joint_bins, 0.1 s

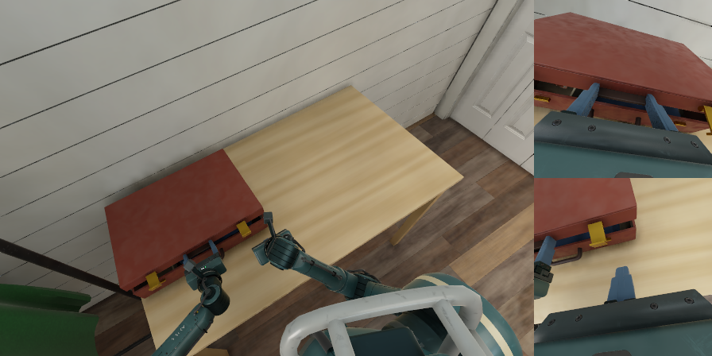R joints 23 -4 -39 118 -8 -114 34, 435 -29 186, 50 1 -86, 2 -100 0, 0. L joints 46 46 -77 114 -10 -68 86, 538 174 146, 90 2 -44, 3 -100 0, 80. Torso joints 461. Base. Camera 144 47 1006, 51 -19 -84, -48 -87 -9

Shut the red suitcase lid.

128 128 128 128 128 128 128 4 125 127 127 126 124 130 130 141 128 128 128 128
